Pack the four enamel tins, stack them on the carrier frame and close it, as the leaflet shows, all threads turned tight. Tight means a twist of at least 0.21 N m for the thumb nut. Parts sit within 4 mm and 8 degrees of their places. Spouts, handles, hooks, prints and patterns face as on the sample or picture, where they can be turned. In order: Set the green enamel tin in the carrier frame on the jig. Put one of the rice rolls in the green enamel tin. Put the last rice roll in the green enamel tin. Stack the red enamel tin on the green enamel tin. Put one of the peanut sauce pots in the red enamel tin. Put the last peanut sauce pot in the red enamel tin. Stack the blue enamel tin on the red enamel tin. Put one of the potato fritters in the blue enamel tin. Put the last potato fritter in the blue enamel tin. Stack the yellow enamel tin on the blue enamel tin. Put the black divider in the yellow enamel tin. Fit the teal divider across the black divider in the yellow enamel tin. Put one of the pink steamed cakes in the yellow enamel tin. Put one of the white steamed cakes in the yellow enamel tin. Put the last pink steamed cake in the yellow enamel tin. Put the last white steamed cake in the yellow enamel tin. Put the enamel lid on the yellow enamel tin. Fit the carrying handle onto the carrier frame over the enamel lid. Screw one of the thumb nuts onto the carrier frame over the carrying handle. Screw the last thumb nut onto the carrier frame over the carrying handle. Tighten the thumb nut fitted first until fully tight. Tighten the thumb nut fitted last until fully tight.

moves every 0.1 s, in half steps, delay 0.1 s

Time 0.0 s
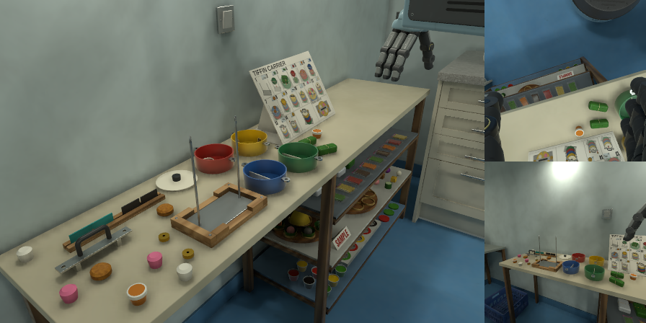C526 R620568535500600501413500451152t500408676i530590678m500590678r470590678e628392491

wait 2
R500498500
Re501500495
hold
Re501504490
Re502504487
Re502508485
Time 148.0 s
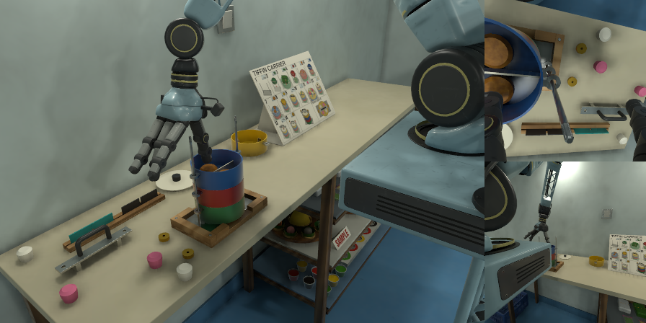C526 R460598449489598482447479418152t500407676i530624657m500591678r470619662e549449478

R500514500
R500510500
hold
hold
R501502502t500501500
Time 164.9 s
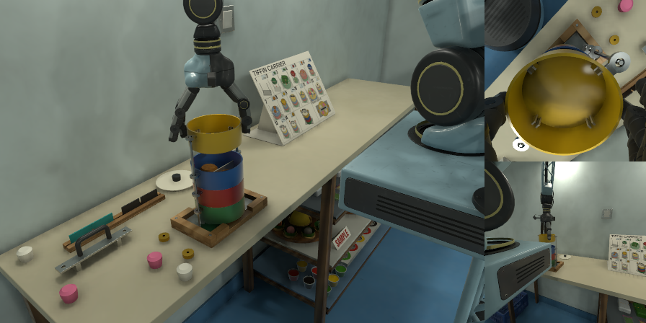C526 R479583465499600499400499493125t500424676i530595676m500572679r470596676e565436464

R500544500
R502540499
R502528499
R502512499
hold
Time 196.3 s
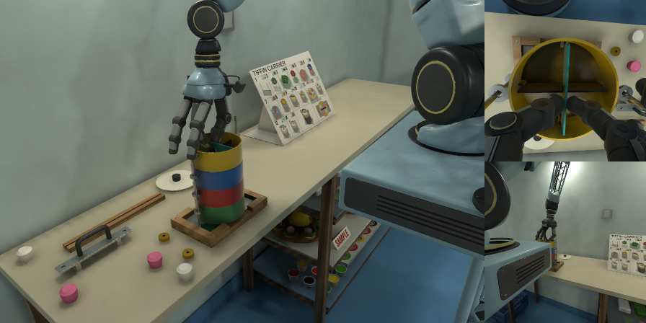C526 R476591467496599489437489423001t500487676i530595676m500511678r470596676e566448486

Rt500499499m500501499
Rt500495500i500502499m500505500r500502499
Rt500493500i500511494m500507500r500515492
Rt500495501i500523486m500505501r500520488
Ri500520488r500520487
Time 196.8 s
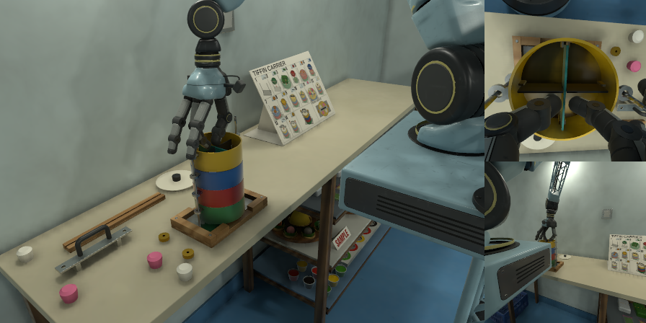C526 R476591467496599489437489423010t500482675i530601673m500516678r470603673e566448486

Ri500518487r500514490
Ri500511492r500511491
R500498500r500507494
R500494500
R500490500
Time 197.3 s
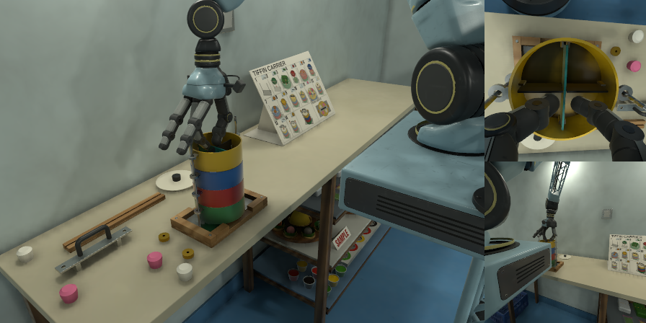C526 R476591467496599489437489423014t500480676i530624658m500517678r470623658e566448486

R502484499r500501499
R500486500
R500492500
hold
hold
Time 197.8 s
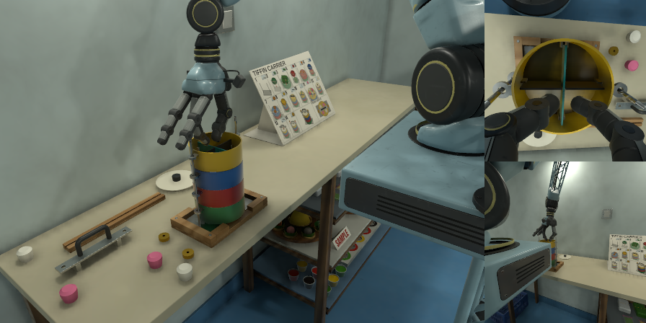C526 R476588467496599489437489423014t500480676i530624657m500517678r470624657e568447484

R505480497t500497500m500503500
R510460489501504502500t500493500m500507500
R517444473504508502500t500490500m500510500
R521442457505512504500t500489500m500511500
R511452442506514506500t500490500m500509500
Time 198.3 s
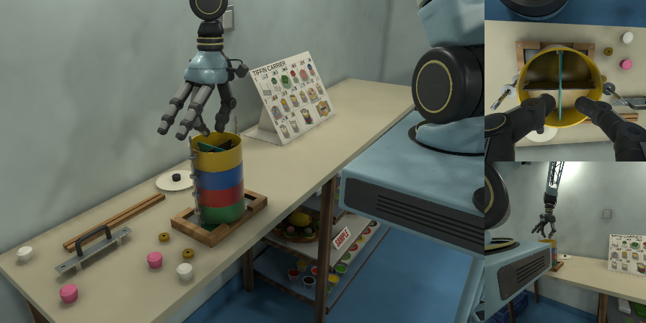C526 R479580463495599491435490425027t500474676i530624657m500524678r470624657e572442479

R500468430506516506500e511464430
R485488425507516503500e489480451
R478504425507516503500e470488458
R471518426508516505500e458496465
R468528428509518506500e445506482
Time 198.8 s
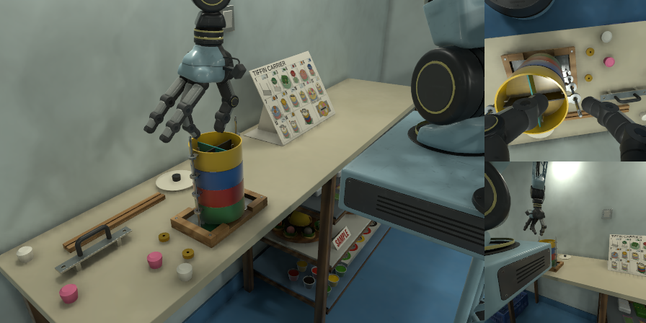C526 R476575445490599498425491435042t500466676i530624657m500531678r470624657e573433462

R463536431509518506500e435516497
R460540438508518505500e426524505
R458544443508518505500e419532509
R458548446510518505500e412538509
R455556450510520505500e401548511
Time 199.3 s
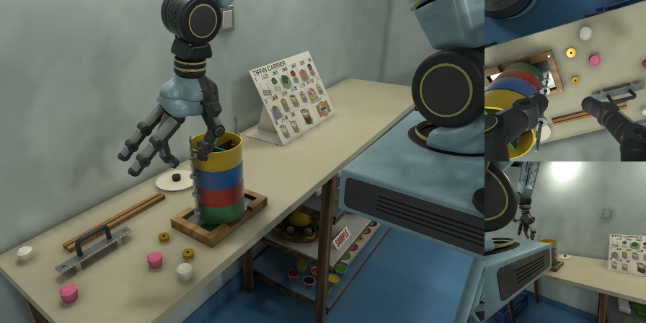C526 R466585429486599508415492447043t500466676i530624657m500532678r470624657e555438460

R454564451510522505500e392562514
R451568457510520505500e390564504
R453570465512518504500e397558481
R455568471512518504500e405554467
R455570480509516504500
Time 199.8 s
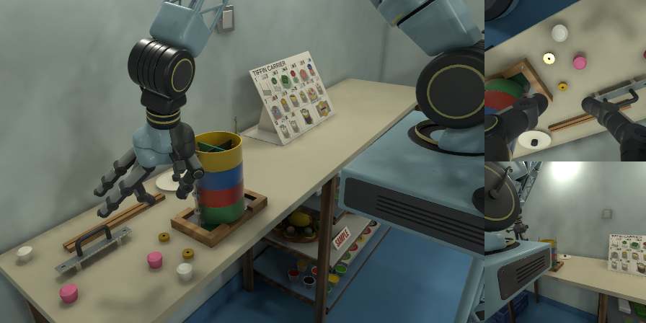C526 R454602418485597519408494462043t500466676i530624657m500532678r470624657e528453461

R457570491509514504500
R465562500507512503500
R474550504507510503500
R482538509504506502500
R486526508504504502500
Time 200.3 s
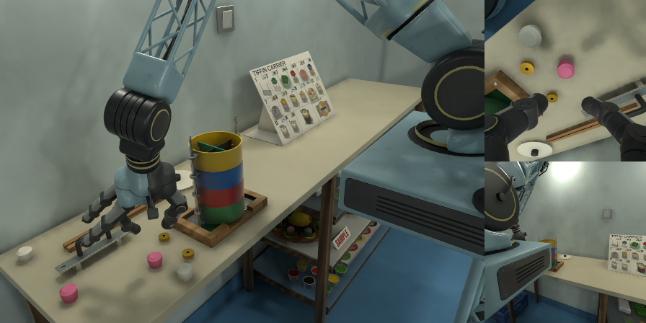C526 R445617417486595527404494473043t500466676i530624657m500532678r470624657e510466454

R493514504
hold
hold
hold
hold
R502518499e490516506
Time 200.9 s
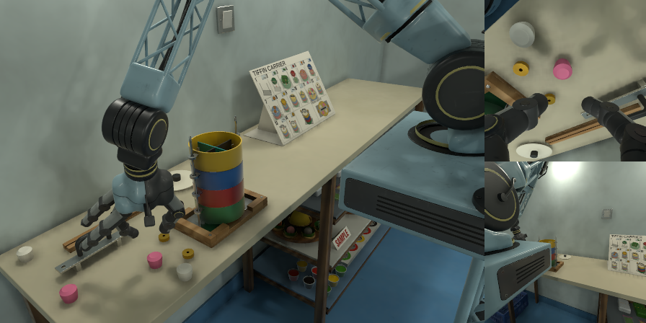C526 R444620417486595528404493474043t500466676i530624657m500532678r470624657e507468453

R502536499
R502554499
R502556499
R502554499
R501544502
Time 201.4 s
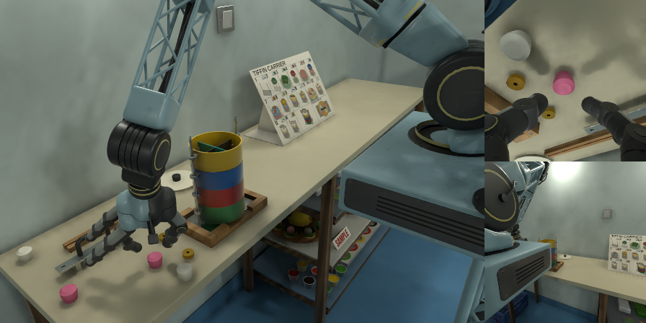C526 R444631417486595528404494474043t500466676i530624657m500532678r470624657e501475453

R500532500
R502522499e487518506
R500512500e492512507
hold
hold
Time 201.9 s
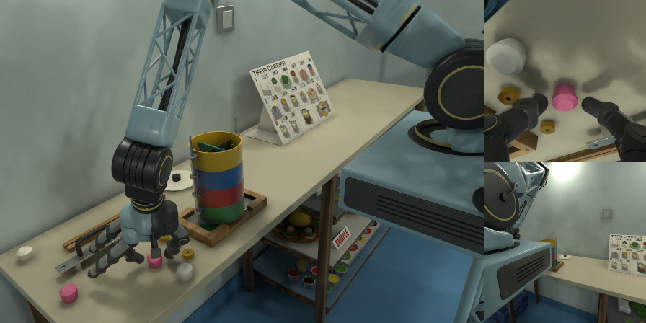C526 R444637417486595528404494474043t500466676i530624657m500532678r470624657e497481453

R502498499
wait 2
Rt500504500m500496500
Rt500506500m500494500
hold
Rt500506500m500494500
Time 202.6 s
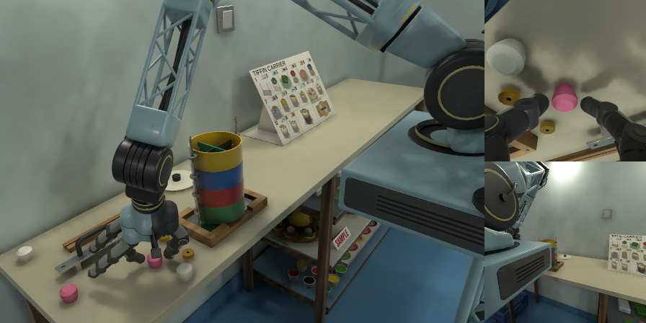C526 R444637417486595528404493474038t500468676i530624657m500529678r470624657e497480453

Rt500505500m500494500
Rt500501499m500498499
Rt500502499i500497503m500495498r500497503
Ri500495505r500495505
Rt500504499i500494505m500494499r500494505
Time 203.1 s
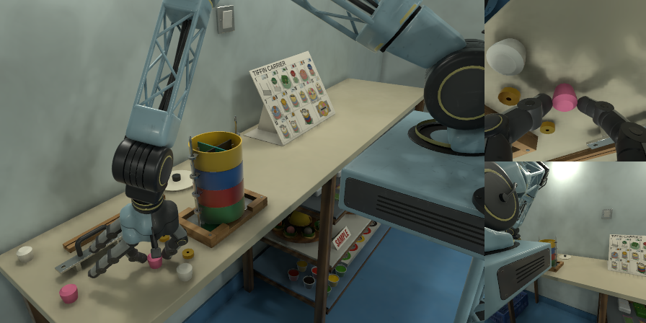C526 R444637417486595528404493474030t500471676i530623658m500525678r470623658e497480453

Ri500496503m500495499r500494505
Ri500497502r500497502
Ri500496503r500496503
Ri500495504r500496503
hold
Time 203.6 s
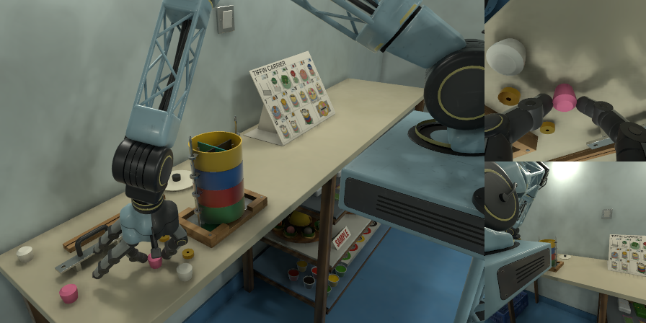C526 R444637417486595528404493474028t500472676i530616664m500524678r470616664e497480453

hold
R500480500
R500456500
R502430499
R501418502e545448508
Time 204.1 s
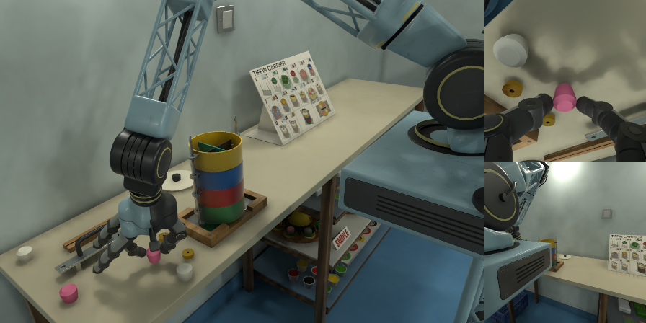C526 R444633417486595528404493474028t500473676i530613667m500524678r470614666e499477453

R498414501499500498500
R498418504
R487422513
R479424527500502500500e541466517
R479420546e548466525
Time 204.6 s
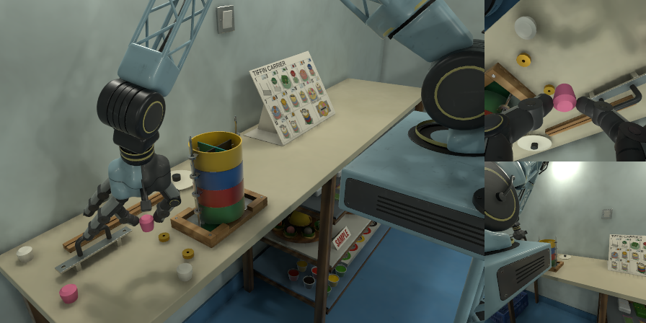C526 R442610419486595528404493474028t500473676i530613667m500524678r470614666e511464454

R487416559500504500500e557462528
R499416568
R510422574500504500500
R519428577
R528434581499504498500
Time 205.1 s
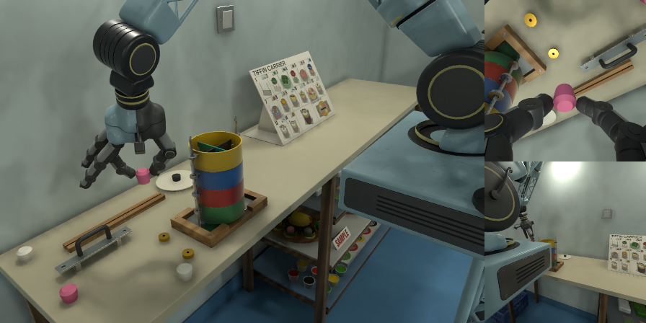C526 R441590435486595528403493476028t500473676i530613667m500524678r470614666e527454461

R537440583e578462520
R545446585502504499500e580464517
R551452584502504499500e581464509
R559458581500504500500e581462502
R564466578e581464495
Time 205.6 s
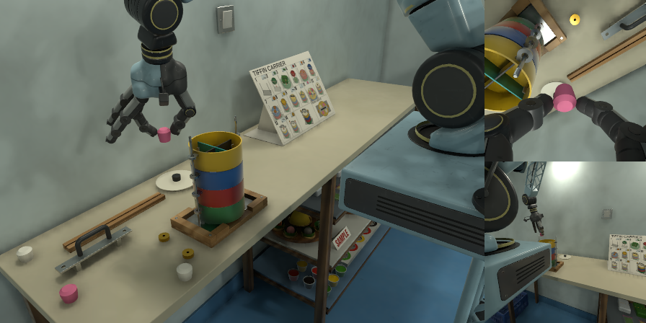C526 R451577454487595529402493479028t500473676i530613667m500524678r470614666e548443465

R570474572500504500500e577468488
R571486560
R568496546
R562504528
R553512517501502497500
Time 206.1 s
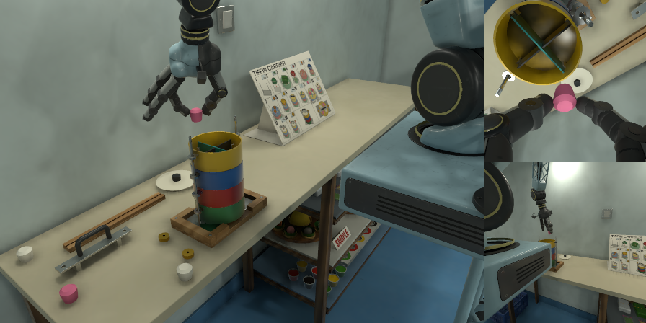C526 R470572472488595529402493481028t500473676i530613667m500524678r470614666e567435461

R536526506
R522538501
R509548499
R504550500e471518529
R499544498e473518528
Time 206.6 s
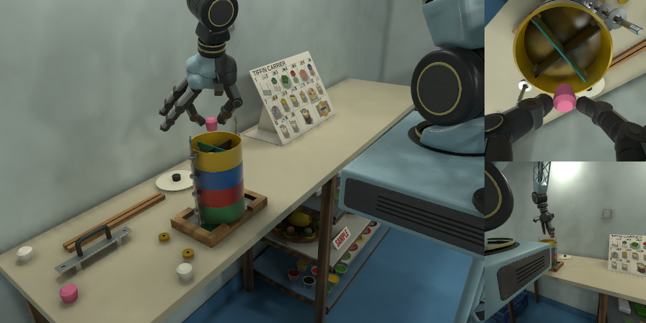C526 R477580473489595529402494482028t500473676i530613667m500524678r470614666e568434460

R500532500e479514520
R501516497
R502506499
hold
hold
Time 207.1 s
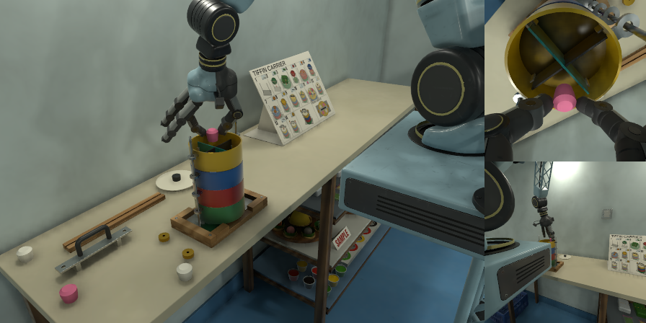C526 R477586473489595529402494482028t500473676i530613667m500524678r470614666e563437465

R499506498501500502500
R497514499
R497518499
R500514500
hold
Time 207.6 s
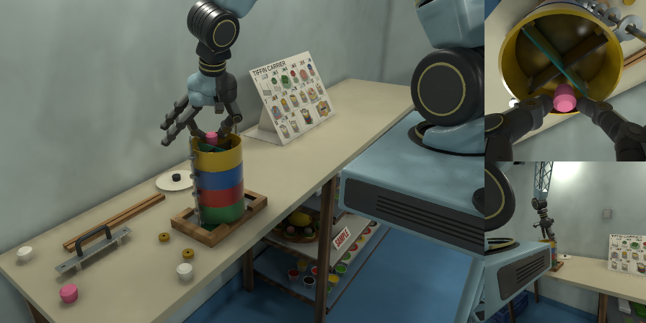C526 R476589473488595529402494482028t500473676i530613667m500524678r470614666e562438465

hold
R500500500
hold
Ri500501499m500497499r500499500
Rt500501500i500500499m500499500
Rt500499500i500500501m500501500r500501500
hold
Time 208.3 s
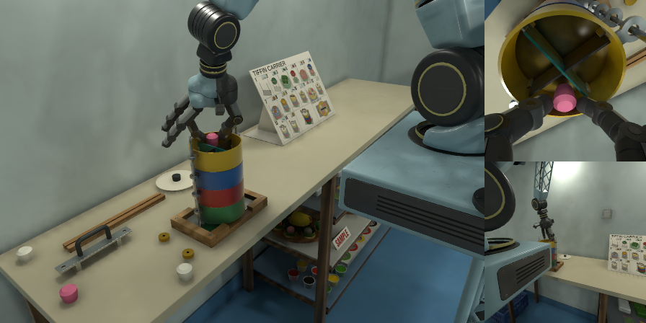C526 R476589473488595530402494482028t500473676i530613666m500524678r470612666e561438466

Rt500498500m500501500
Rm500501500
Rt500498500m500502500r500501499
Ri500501499r500503498
Ri500506495m500502500r500505496
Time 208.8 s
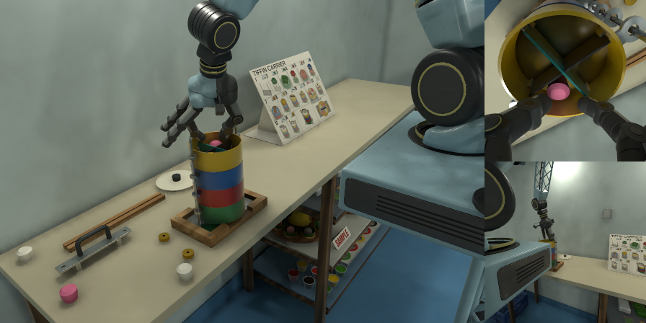C526 R476589473488595530402494482032t500470676i530613667m500526678r470614666e561438466

Ri500509493r500509493
Ri500509493r500506495
Ri500507494r500506495
Rr500504496
R500496500
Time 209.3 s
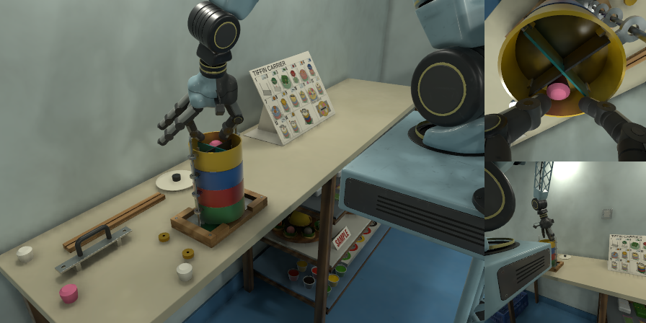C526 R476589473488595530402494482035t500470676i530622659m500528679r470622660e561438466

R500494500i500502499r500502498
R500490500
R500490500
R501492502
hold
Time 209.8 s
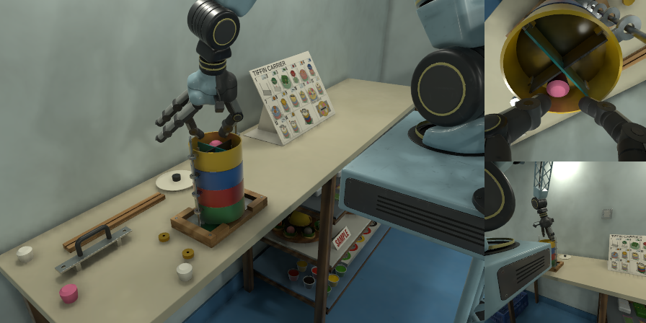C526 R476587473488595530402494482035t500470676i530625657m500528679r470625657e562438465

hold
R500500500
R500496500t500499500m500501500
R500478500t500496500m500504500
R500458500
R499444494498502501500e536480474
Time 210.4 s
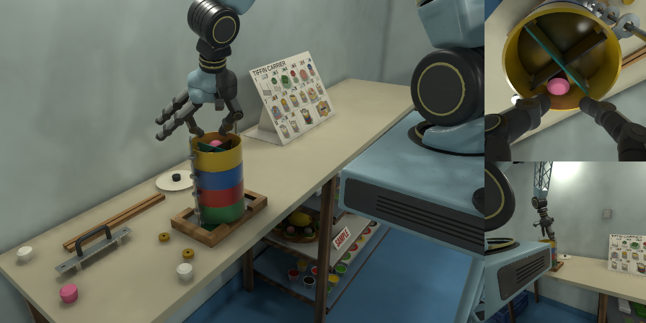C526 R476586473488595530402494482036t500469676i530625657m500529679r470625657e563437464

R496440486498506501500e533480470
R490446464500512500500e517484466
R484456439500518500500
R479470412499524498500
R475480398499530498500e457502479
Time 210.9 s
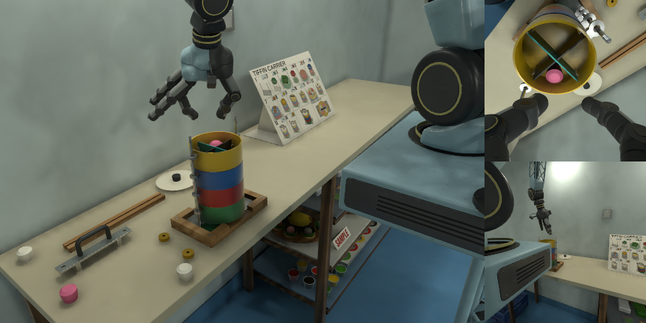C526 R475572466490595530401493489042t500466676i530625657m500531679r470625657e569432455

R473492395500532500500e442514498
R474504399500532500500e434520503
R476516407499532498500e427526500
R477524409499532498500e421530494
R476536411500532500500e416534493
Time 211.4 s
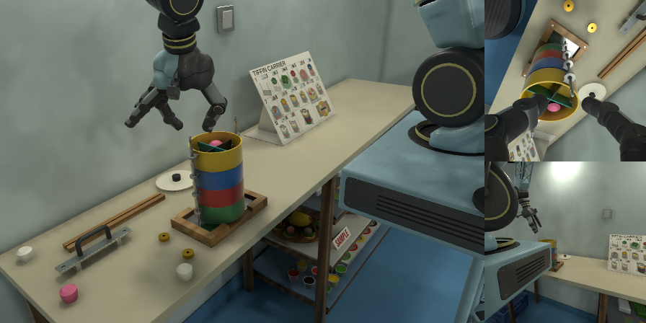C526 R469571440499595531402493517042t500466676i530625657m500531679r470625657e555435452

R479548415500532500500e409540492
R481560418500534500500e404546488
R480574425500536500500e402554485
R482586432500538500500e401560483
R487596445500536500500e406564484
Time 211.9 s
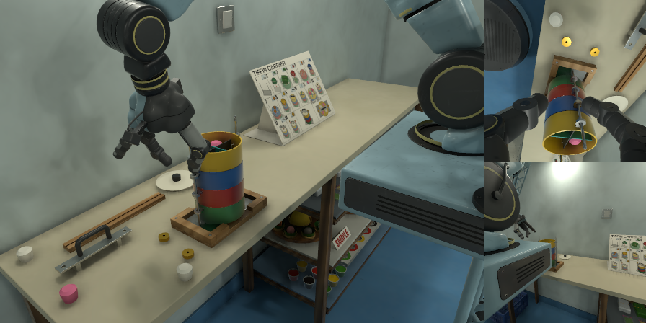C526 R463584419509595530412493546042t500466676i530625657m500531679r470625657e531446449

R490600457498534501500e415564486
R494596471498528501500e428560490
R494586483499524503500e441554491
R497574490499520503500
R499562494499514503500
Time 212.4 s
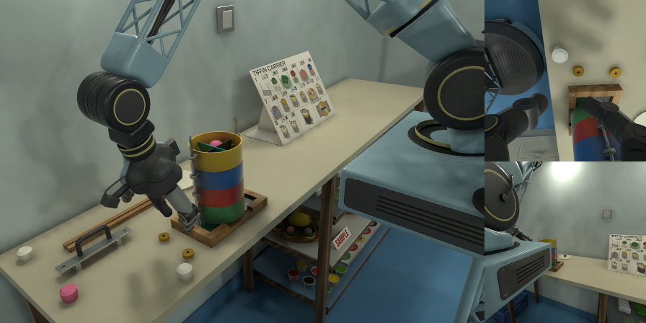C526 R461608408518595526429494570042t500466676i530625657m500531679r470625657e510462446

R501546497498510501500
R500532500500508500500
R500516500
hold
hold
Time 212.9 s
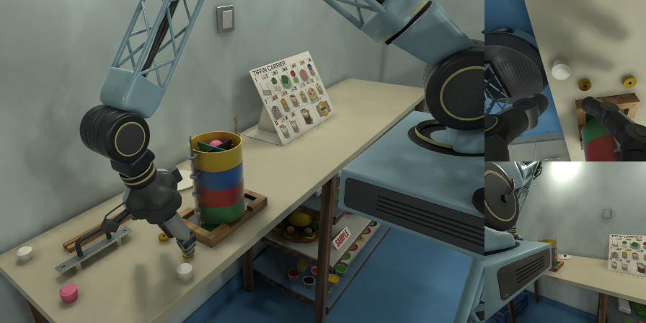C526 R461620407520595525436494576042t500466676i530625657m500531679r470625657e503469445

hold
R503518501
R504538500e480524503
R504554500e472534501
R502558499e470536497
